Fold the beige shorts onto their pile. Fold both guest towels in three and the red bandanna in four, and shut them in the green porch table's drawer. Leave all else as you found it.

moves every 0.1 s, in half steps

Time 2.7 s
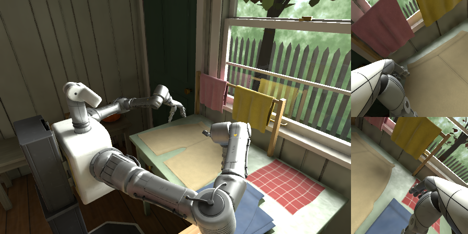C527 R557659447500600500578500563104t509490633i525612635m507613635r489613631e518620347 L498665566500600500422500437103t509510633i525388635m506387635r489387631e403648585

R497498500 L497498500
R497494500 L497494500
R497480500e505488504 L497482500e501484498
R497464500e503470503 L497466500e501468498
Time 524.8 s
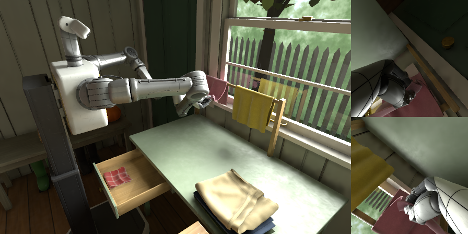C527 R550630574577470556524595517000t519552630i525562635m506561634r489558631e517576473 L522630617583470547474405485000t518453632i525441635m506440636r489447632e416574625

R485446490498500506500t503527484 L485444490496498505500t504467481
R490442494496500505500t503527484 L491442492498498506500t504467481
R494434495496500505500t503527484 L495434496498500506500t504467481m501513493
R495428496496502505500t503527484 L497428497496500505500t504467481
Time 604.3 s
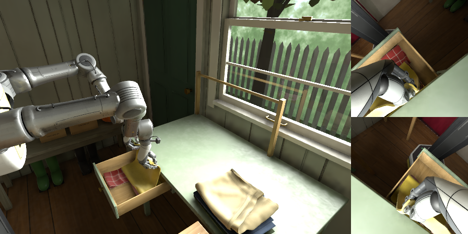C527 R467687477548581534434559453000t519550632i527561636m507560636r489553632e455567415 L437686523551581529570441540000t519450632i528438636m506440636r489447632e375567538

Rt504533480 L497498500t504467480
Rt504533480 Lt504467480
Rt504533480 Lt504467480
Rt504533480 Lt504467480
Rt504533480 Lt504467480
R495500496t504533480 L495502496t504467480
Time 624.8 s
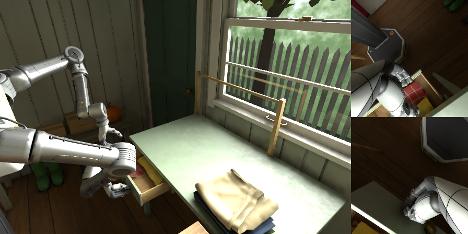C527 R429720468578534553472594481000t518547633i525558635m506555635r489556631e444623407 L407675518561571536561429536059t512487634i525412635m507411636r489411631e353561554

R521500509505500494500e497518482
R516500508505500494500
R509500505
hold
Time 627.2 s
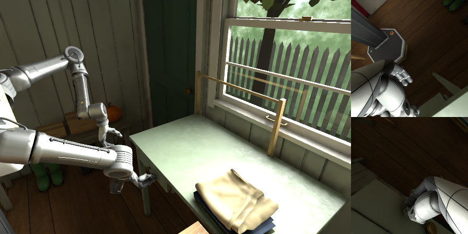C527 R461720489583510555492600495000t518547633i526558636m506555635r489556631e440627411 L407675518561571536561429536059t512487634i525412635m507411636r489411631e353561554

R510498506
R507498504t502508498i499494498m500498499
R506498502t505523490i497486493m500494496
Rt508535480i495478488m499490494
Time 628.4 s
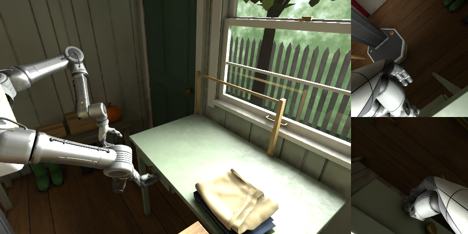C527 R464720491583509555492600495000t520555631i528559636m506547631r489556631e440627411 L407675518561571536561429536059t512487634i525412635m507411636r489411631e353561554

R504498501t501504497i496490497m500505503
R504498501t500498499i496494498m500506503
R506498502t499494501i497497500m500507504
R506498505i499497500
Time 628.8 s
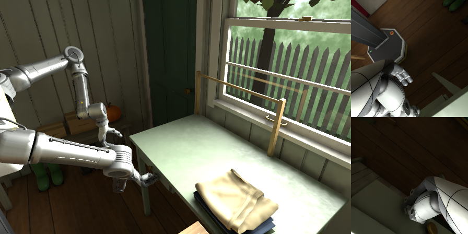C527 R465720490583509555492600495000t519551631i527558636m506549632r489556631e440627411 L407674518561571536561429536059t512487634i525412635m507411636r489411631e353561554

R506498505501500498500m500506503
hold
Rt500499500i499500500
hold
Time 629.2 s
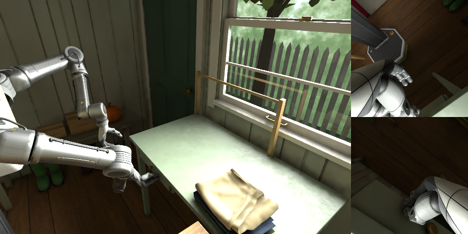C527 R465720490583509554492600495000t518547632i527556636m506554634r489556631e439627411 L407675518561571536561429536059t512487634i525412635m507411636r489411631e353561554

R505496504i501503501 Lt500501500i500498500m500499500r500498500
R497496500t500498500i501502500m500502501r500501500 Lt500503500i500497500m500497500r500497500
R488496495t499495501i501505501m500503501r500503500 Lt500501500i500499500m500499500r500499500
R479498488t498489501i500507501m500508501r500508500 Lt499504500i500496500m500496500r500497500
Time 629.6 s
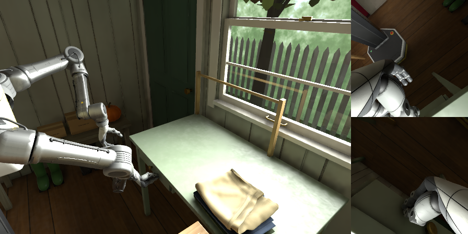C527 R464720490583509555493600495000t518544633i526556636m506556635r489557631e440627411 L407675518561571536561429536062t512488634i525410635m507410636r489409631e353561554

R473498480t499494501i500507501m500503500r500504500 Lt500502500i500499500m500499500r500499500
R471498476t499495500i500509500m500505499r500505500 Lt499505500i500496500m500496500r500496500
R471498476500500500500t500499501i500506500m500502500r500501500e503500497 Lt500502500i500499500m500498500r500498500
R472496477499500502500t499496500i500506498m500505500r500505500 Lt499504500i500495500m500495500r500495500
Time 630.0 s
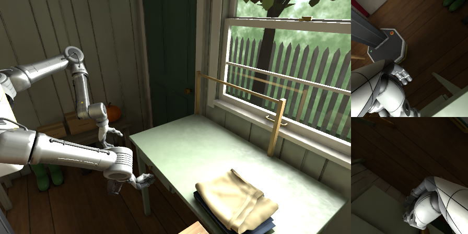C527 R458720486583509555493600495010t516537633i526563637m506562635r489563631e441627409 L407675518561571536561429536070t512492634i525406635m507406636r489406632e353561554

R474492478496500505500t500499500i500502499m501502500r500502500 Lt500501500i500498500m500498500r500498500
R475488477496500505500t499496500i500505499m501505500r500505500 Lt499504500i500495500m500496500r500495500
R476488472498500506500t500498500i500502500m500503500r500503500 Lt500502500i500498500m500498500r500498500
R475486471498500506500t499495500i499505500m500505500r500505500 Lt499505500i500495500m500495500r500495500
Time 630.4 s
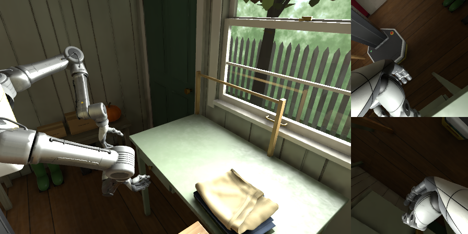C527 R453719481583514555489599492018t516533634i526568636m507567635r489568631e443625407 L407675518561571536561429536077t511496634i525402636m507402636r489401632e353561554

R475486471496502505500t500498501i499502500m500502500r500502500 Lt500503500i500498500m500498500r500498500
R476484470496502505500t499496501i499504500m500505500r500505500 Lt499505500i500495500m500495500r500495500
R474484468498500506500t500499500i500501500m500502500r500502500 Lt500503500i500498500m500497500r500498500
R476484470496500505500t499496500i500504500m500505500r500505500 Lt499505500i500495500m500495500r500495500
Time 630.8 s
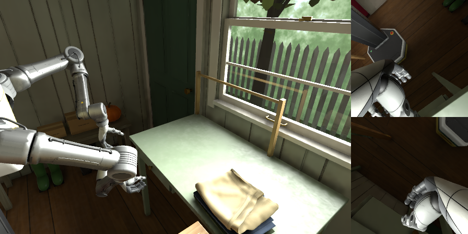C527 R448716474582519554484598490026t515530634i525572636m507572635r488572631e447623403 L407675518561571536561429536087t510501634i525397636m507397636r488397632e353561554

R476484470496500505500t500499500i500501500m500501500r500501500 Lt500503500i500497500r500497500
R476482470496500505500t499497500i500504500m500503500r500503500e512484492 Lt499505500i499495500m500495500r500494500
R477482471496500505500t500499500i500501500m500501500r500501500 Lt499506499i499493499m500493500r500493500
R479482472498500506500t499496500i500504500m500504500r500504500 Li500495499
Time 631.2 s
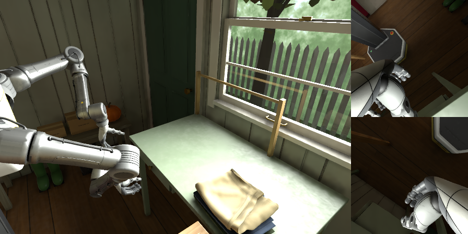C527 R443713469581523554481597487031t515527634i525575636m507574635r488575631e449620401 L407675518561571536561429536098t509506634i525392636m507392636r488391632e353561554

R480484471498502506500t500499500i500501500m500501500r500501500
R481486473496502505500t499496500i500504500m500503500r500503500
R481486476496500505500t500499500i500501500m500501500r500501500
R482486477496500505500t499496500i500504500m500504500r500504500
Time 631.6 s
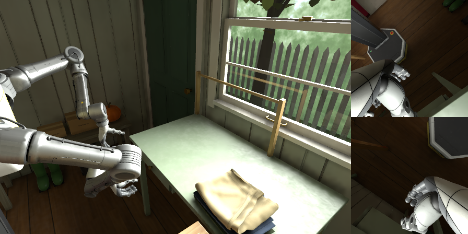C527 R439710463580528553477596485038t514524634i525578636m507577635r488578631e451617398 L407675518561571536561429536103t509510633i525388635m507388636r488387632e353561554

R484488479495500506500t500499500i500500499m500501500r500501500
R486490483495500506500t499496500i500503500m500504500r500503500
R490490487498500506500t499494500i500506500m500506500r500506500
R495494493t499491500i500510500m500509500r500509500
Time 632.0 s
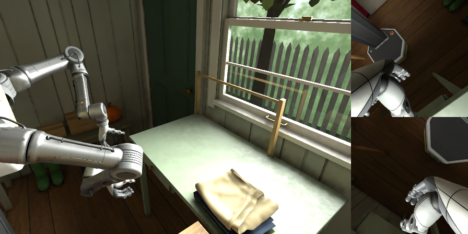C527 R436708459578533552472594481044t514521634i525581635m507581635r488581631e453615396 L407675518561571536561429536103t509510633i525388635m507388636r488387632e353561554

R497496497t498490500i500511500m500510500r500510500
R498498499t498489500i500510500m500510500r500511500
Rt498489499i500510500m500511500r500511500
Rt498489499i500510500m500511500r500511500
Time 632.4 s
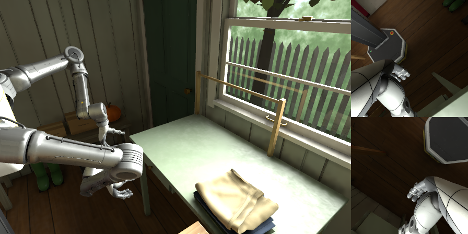C527 R435707458578534552471594481073t511506634i525596636m507596635r488597631e453615396 L407675518561571536561429536103t509510633i525388635m507388636r488387632e353561554

Rt498489500i500511500m500511500r500510500
Rt498489500i500510500m500510500r500510500
Rt499491499m500509500r500509500
Ri500505499
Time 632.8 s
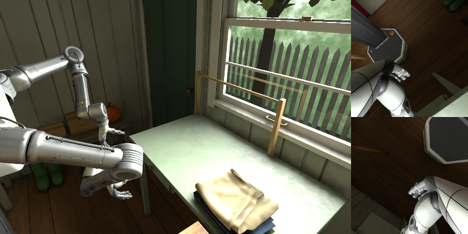C527 R435707458578534552471594481099t509493634i525609636m507608636r488609632e453615396 L407675518561571536561429536103t509510633i525388635m507388636r488387632e353561554

hold
hold
hold
hold
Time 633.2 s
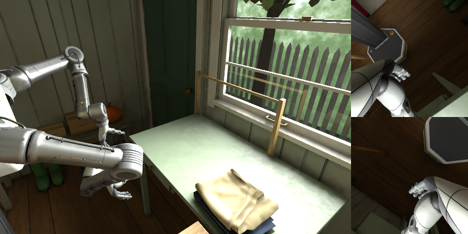C527 R435707458578534552471594481104t509490633i525612635m507612636r488613631e453615396 L407675518561571536561429536103t509510633i525388635m507388636r488387632e353561554

hold
hold
hold
hold
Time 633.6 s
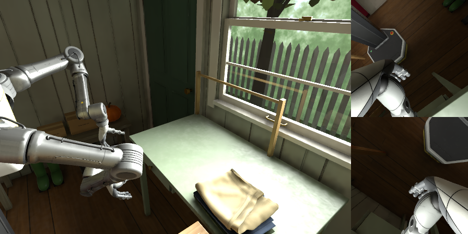C527 R435707458578534552471594481104t509490633i525612635m507612636r488613631e453615396 L407675518561571536561429536103t509510633i525388635m507388636r488387632e353561554

done
